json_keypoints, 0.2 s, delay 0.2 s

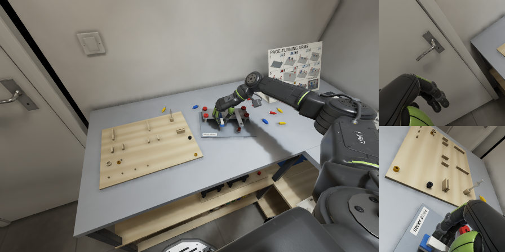R 519 -378 73, 1 0 -100, 38 93 1, 9, tips 15 34 125, 23 58 126, 6 58 124, -11 43 56, -22 41 51. L 426 417 342, 0 -1 -100, -100 -1 0, 33, tips 15 -23 124, 24 -70 125, 6 -71 125, -10 -40 66, -21 -39 60. Base. Head -23 46. Camera 95 -31 574, 64 -27 -72, -39 -92 0
{"right": {"points": [517.5, -378.1, 192.7, 513.4, -391.5, 72.6, 524.4, -364.3, 72.8], "thumb": [14.9, 33.5, 124.7], "index": [23.2, 57.9, 125.7], "middle": [6.2, 57.8, 124.5], "ring": [-10.5, 42.8, 56.4], "little": [-22.2, 41.3, 51.0]}, "left": {"points": [425.6, 417.8, 461.9, 399.6, 416.8, 341.8, 452.7, 417.3, 342.0], "thumb": [15.1, -22.8, 124.0], "index": [23.8, -70.4, 125.3], "middle": [6.1, -71.4, 124.9], "ring": [-9.7, -40.3, 65.8], "little": [-21.3, -39.2, 59.7]}, "base": [0.0, 0.0, 0.000], "head": [-0.400, 0.798]}

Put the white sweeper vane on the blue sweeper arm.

{"right": {"points": [518.0, -378.5, 189.9, 510.2, -400.3, 69.8, 527.7, -356.9, 69.9], "thumb": [14.8, 25.5, 124.2], "index": [22.8, 66.8, 125.2], "middle": [6.1, 69.1, 125.5], "ring": [-10.5, 41.8, 60.4], "little": [-22.2, 40.8, 54.0]}, "left": {"points": [426.5, 417.4, 461.8, 400.2, 416.2, 341.7, 453.5, 416.8, 341.9], "thumb": [15.2, -22.6, 124.0], "index": [23.8, -71.2, 125.6], "middle": [6.1, -71.3, 125.0], "ring": [-9.8, -40.3, 65.5], "little": [-21.0, -39.1, 59.9]}}
